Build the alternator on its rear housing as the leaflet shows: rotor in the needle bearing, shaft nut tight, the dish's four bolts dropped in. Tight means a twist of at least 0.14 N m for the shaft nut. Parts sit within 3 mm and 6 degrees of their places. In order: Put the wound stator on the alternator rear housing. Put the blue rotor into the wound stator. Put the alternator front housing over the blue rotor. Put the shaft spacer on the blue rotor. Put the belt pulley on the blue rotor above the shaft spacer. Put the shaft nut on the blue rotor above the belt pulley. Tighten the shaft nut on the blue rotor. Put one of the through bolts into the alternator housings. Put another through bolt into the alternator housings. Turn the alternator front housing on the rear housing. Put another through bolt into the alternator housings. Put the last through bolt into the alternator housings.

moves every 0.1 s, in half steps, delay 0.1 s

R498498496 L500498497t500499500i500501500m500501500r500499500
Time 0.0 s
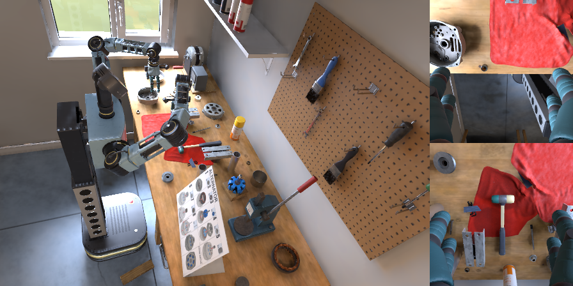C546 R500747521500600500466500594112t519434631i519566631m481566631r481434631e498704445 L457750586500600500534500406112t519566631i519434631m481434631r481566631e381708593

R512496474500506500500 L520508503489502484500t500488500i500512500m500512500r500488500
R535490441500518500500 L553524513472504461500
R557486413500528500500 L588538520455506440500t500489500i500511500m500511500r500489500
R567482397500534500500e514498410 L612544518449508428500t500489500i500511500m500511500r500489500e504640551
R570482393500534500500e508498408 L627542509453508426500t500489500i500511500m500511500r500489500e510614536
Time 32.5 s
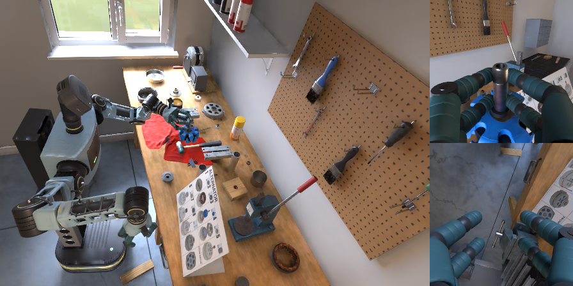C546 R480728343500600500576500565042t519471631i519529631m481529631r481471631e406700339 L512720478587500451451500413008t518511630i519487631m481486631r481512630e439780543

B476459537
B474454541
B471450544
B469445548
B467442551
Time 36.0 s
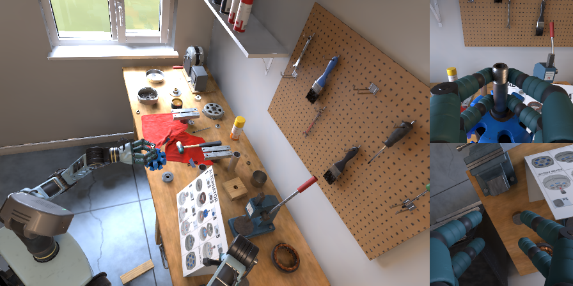C546 R559728316500600500504500600042t519471631i519529631m481529631r481471631e509700259 L482720431595500531531500405008t518511630i519487631m481486631r481512630e382780421

B545446518
L492490497 B544447518
B543449517
B541452516
B537456515
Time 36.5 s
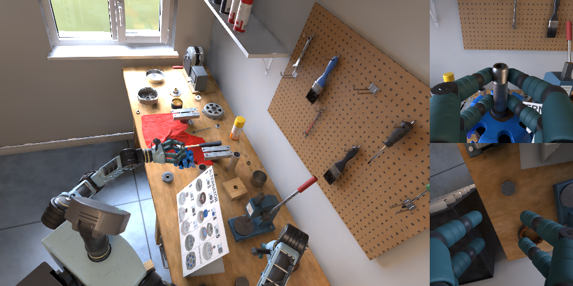C546 R596729328500600500497500600042t519471631i519529631m481529631r481471631e549700268 L512720438593500537537500407008t518511630i519487631m481486631r481512630e412781421

B533461513
B528466511
B523472510
B518478508
B513485505
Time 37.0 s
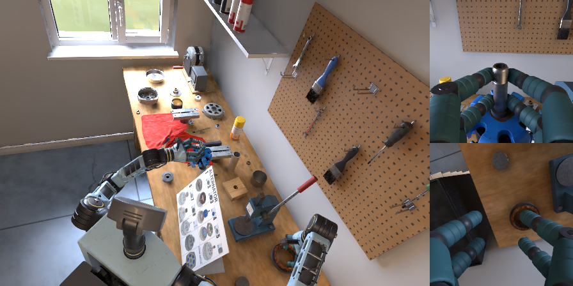C546 R619729338500600500493500600042t519471631i519529631m481529631r481471631e577700275 L531720444591500541541500409008t518511630i519487631m481486631r481512630e432781422

B506492502
hold
B500501500
B497506498
B494510497
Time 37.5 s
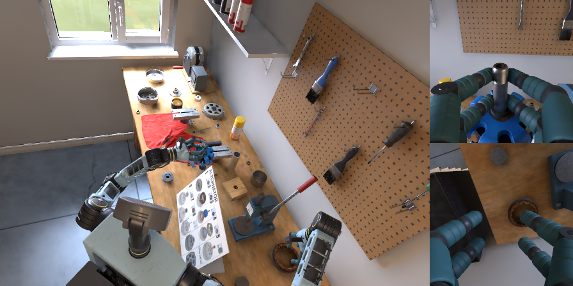C546 R622728339500600500492500600042t519471631i519529631m481529631r481471631e583700277 L532720444591500542542500409008t518511630i519487631m481486631r481512630e437781422

hold
hold
hold
hold
hold
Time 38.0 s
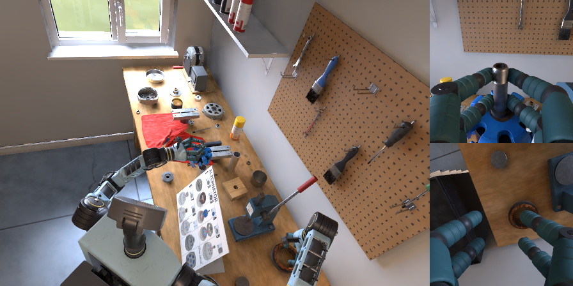C546 R619729338500600500493500600042t519471631i519529631m481529631r481471631e580700277 L530720444591500541541500409008t518511630i519487631m481486631r481512630e434780423

hold
hold
hold
hold
hold
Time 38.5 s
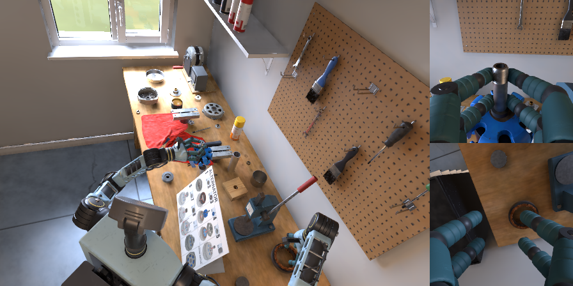C546 R619729338500600500493500600042t519471631i519529631m481529631r481471631e580700277 L531720444591500541541500409008t518511630i519487631m481486631r481512630e434780423

hold
hold
hold
hold
hold
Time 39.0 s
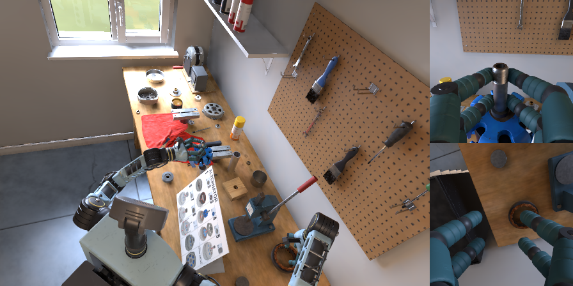C546 R620729338500600500493500600042t519471631i519529631m481529631r481471631e580700277 L531720444591500541541500409008t518511630i519487631m481486631r481512630e435780423

B499501500
B498502499
B497504499
B497504499
B500500500
